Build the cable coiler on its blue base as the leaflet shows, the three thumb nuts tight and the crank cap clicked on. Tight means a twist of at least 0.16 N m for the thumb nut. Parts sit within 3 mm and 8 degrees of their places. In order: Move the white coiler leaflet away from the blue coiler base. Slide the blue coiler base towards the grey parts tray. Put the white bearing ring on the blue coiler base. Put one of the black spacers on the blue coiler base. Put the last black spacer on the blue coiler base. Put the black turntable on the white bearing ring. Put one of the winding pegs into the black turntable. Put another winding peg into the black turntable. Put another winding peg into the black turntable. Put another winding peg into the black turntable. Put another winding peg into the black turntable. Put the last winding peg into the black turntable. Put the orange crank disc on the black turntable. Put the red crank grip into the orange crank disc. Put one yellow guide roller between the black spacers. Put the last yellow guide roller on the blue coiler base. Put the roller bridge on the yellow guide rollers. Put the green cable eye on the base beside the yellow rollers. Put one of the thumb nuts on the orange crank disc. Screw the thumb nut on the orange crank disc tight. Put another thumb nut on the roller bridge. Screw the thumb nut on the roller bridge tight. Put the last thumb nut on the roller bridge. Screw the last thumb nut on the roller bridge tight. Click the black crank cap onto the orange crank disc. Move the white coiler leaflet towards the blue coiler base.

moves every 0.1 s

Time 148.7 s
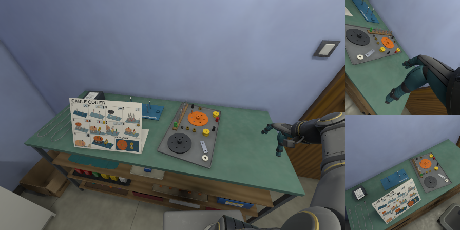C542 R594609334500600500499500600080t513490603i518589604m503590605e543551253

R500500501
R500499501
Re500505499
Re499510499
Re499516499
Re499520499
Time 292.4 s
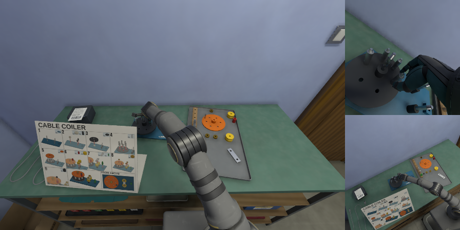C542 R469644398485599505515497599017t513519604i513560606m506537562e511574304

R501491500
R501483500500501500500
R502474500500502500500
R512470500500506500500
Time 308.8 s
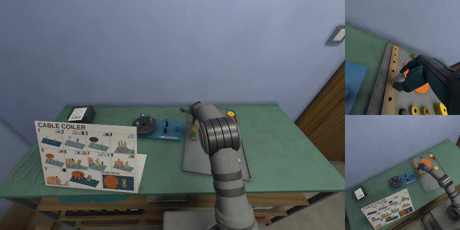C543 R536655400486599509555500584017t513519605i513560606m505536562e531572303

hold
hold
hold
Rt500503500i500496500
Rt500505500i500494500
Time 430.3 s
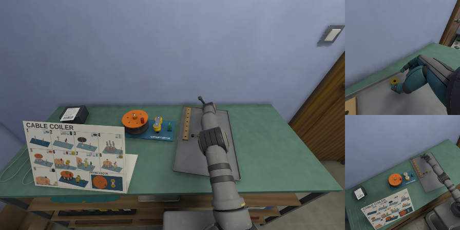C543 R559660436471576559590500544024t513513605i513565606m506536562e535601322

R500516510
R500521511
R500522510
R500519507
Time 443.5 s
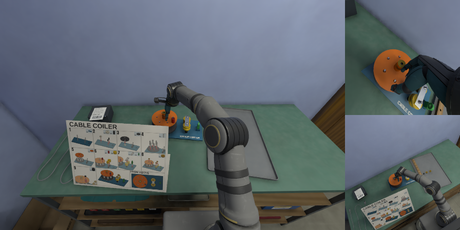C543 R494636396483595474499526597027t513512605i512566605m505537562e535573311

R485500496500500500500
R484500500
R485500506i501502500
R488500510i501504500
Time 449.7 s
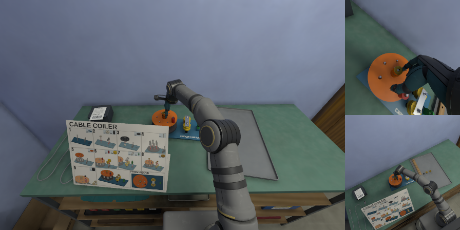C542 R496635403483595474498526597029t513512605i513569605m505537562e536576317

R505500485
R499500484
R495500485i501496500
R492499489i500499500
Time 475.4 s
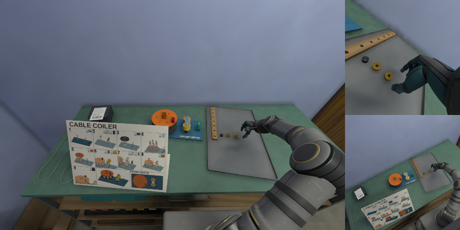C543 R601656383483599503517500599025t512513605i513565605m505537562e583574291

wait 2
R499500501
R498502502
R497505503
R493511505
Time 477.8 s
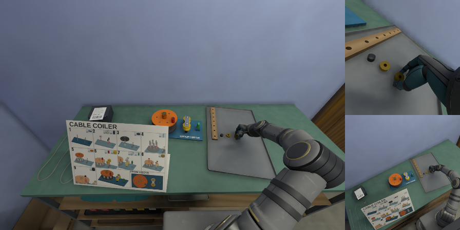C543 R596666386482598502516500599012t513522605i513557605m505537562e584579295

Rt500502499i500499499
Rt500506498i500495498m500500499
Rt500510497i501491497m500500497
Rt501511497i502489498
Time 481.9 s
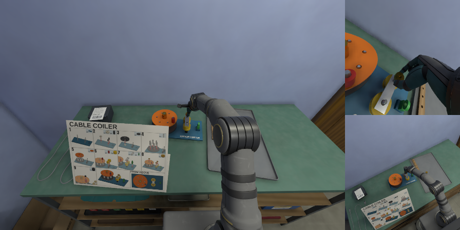C542 R526640410484599504516499599010t513524604i514556605m506538553e541566309

R501503500
R501504500
R501505500
R501506500
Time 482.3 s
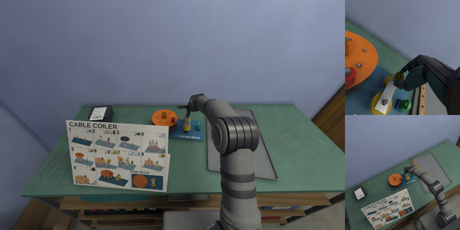C542 R526642410485599504516498599010t513524604i514556605m506538553e540567309

R501506500
R501506500t502509497
hold
R501503500
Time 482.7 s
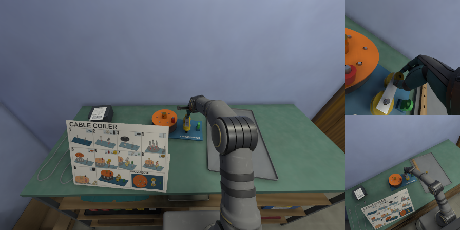C542 R527644410485599504516498599010t514524604i514556605m506538553e540567310

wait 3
Rt500504499i500495499
Rt499500500i500500501
Rt500499500i500501500
Rt500498500i500502500
Rt500498500i500502499
R500499500t500497500i500503500
Rt500491500i500508500m500499503
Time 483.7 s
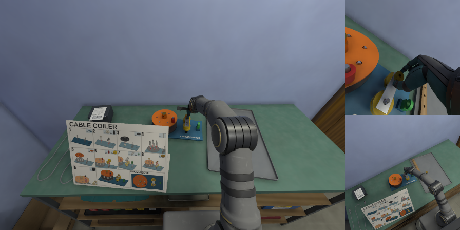C542 R527644410485599504516498599015t514521604i513559605m506538553e540567310

Rt499491500m500500505
Rm500500505
Ri499502500m500500505
Rm500500504
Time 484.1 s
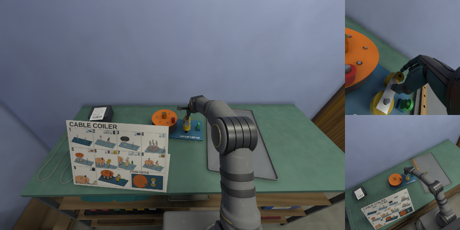C542 R527644410485599504516498599026t513513604i513566605m506537558e540567310

Rm500499504
hold
hold
R501499500499499500500
R500499500497499499500
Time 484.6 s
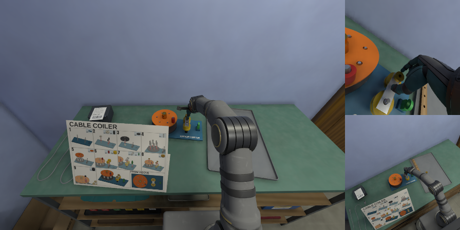C542 R526644410485599504516499599026t513512604i512566605m506536562e540567310

R500498501493497497500
R499498501487496495500
R499496501483494493500
R499496501481493493500
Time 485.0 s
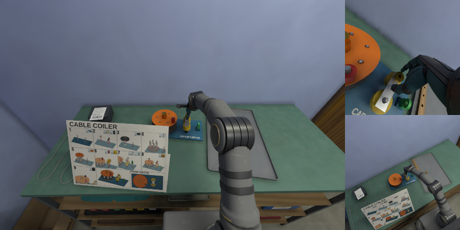C542 R526643410488599495513506599026t513512604i512566605m506536562e540570313

R499496500483493493500
R499497500486494494500
R500497500490496496500
hold
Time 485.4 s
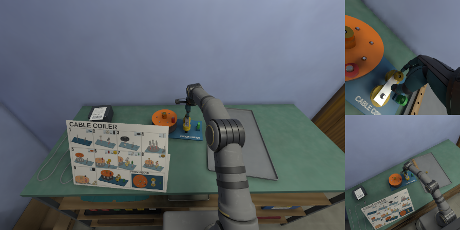C542 R526642409497597476507524597026t513512604i512566605m506536562e539578318

hold
hold
hold
hold
R504499494
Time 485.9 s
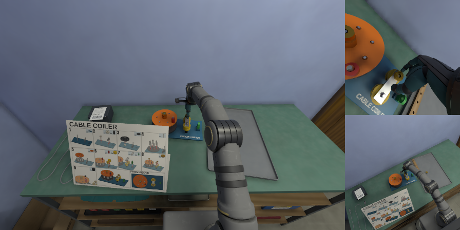C542 R526642409498596474507526596026t513512604i512566605m506536562e539579319

R508499488501500500500
R510499485
R510499484
R507500484
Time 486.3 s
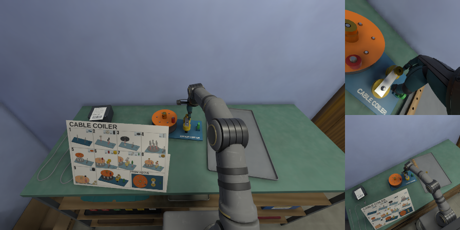C542 R528642406498597475507525597028t513512604i512570605m506536562e541574315

R503500484
R498500484i501494500
R494500486
R489501489i502493500
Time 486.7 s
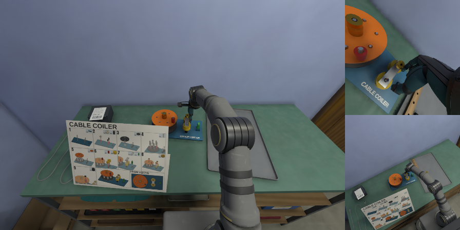C542 R529642401498597475507525597028t513512604i512568605m506536562e541570312

R486500493
R483500497i502496500
R484501502i502500500
R486501507i501502500
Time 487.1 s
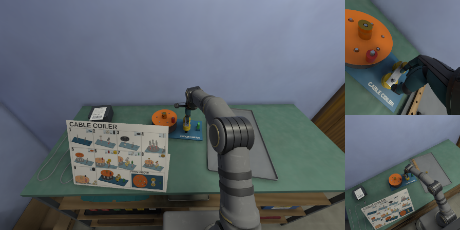C542 R524642400498597475507525597024t513512604i513561605m506536562e539569311

R490501510i501504500
R494500513i500505500
R498500514i500506500
R503499514i499505500
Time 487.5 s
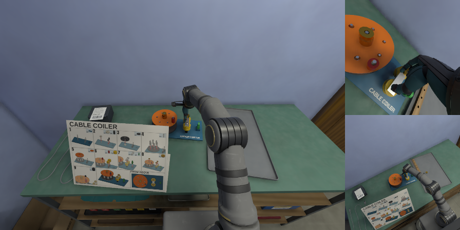C542 R522642402498597474507526596025t513512604i514564605m506536562e538572314

R508499513i499505500
R512499511i498504500
R515499508
R517500503i498503500
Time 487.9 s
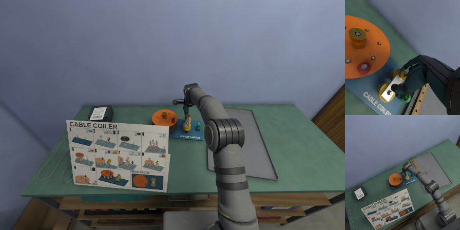C542 R523642406498597474506526596027t513512604i514567605m506536562e539576317

R517500498i498501500
R515500493
R512500489i499497500
R508500486i499495500
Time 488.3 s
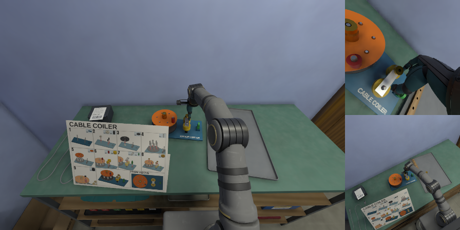C542 R528642406498597475507525596029t513512604i512571605m506536562e540574315

R503500485
R498500485i501494501
R494500487
R489500489i502495500
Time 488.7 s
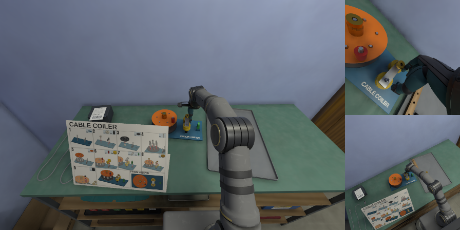C542 R529642401498597475507525597028t513512604i511569606m506536562e541570312

R486500493i502495500
R483500497i502496500
R483501502i502500500
R486501507
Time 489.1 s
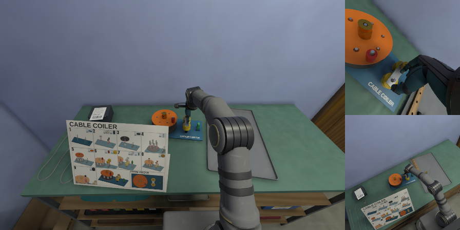C543 R524643398498597475507525596024t513512604i512561605m506536562e537571310

R489501511i501504500
R494500514i501505500
R498500514i500506500
R503500514i500507500
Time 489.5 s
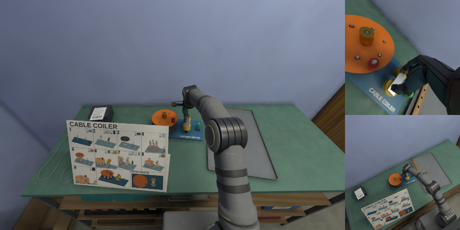C542 R522642402498597474507526596024t513512604i514562605m506536562e538572314

R508499514i499506500
R512499511i499504500
R515499508
R517499503
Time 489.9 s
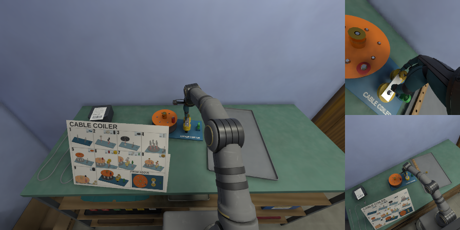C542 R524642406498597474506526596027t513512604i514568605m506536562e539576317

R517500498i498501500
R514500493i498499500
R511500489i498497500
R507500486i499496501
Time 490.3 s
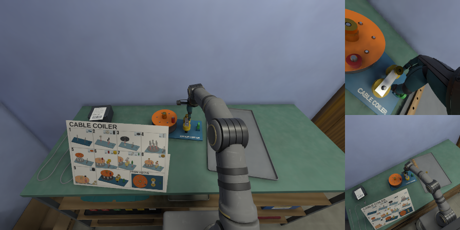C542 R528642405498597475507525597029t513512604i512572605m506536562e540574316

R503500485i500494501
R498500485i501494500
R494500487i501494500
R489500489i502494500
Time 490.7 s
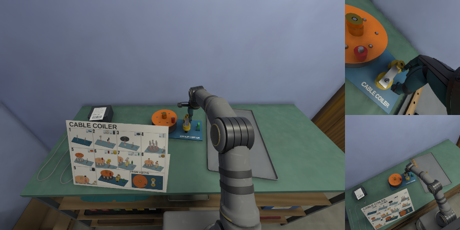C542 R529642401498597475507525596027t513512604i511568606m506536562e541570312

R486500493i502495500
R484500497
R484500502i502499500
R486500507i502502500
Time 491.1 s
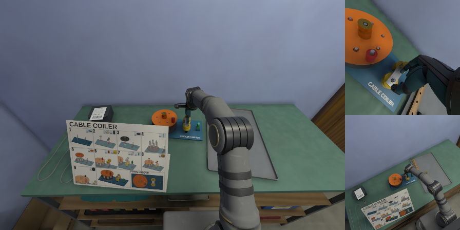C543 R523644398498597475507525596024t513512604i513561605m506536562e537571310

R489501510i501504500
R493501513i501506500
R498500514
R503500515i500507500
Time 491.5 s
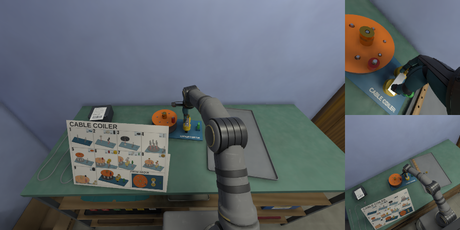C542 R522642403498597474507526596025t513512604i514563605m506536562e538572314

R508499514i499506500
R511499511
R514499508i498503500
hold
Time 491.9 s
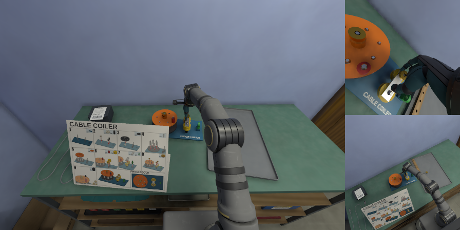C542 R523642406498597474506526596027t513512604i514568605m506536562e539576317

hold
R505500500i498499500
Ri498497500
hold
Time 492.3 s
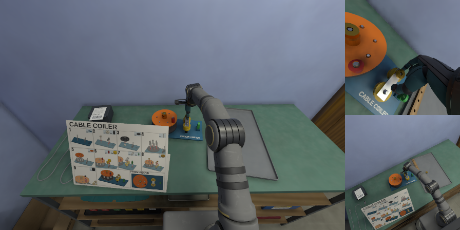C542 R526642407498597475507526596028t513512604i512570605m506536562e539576317

Ri500496500
R501499499i500496500
R505499498i501495500
R509499495499501499500
R511499492i501494500
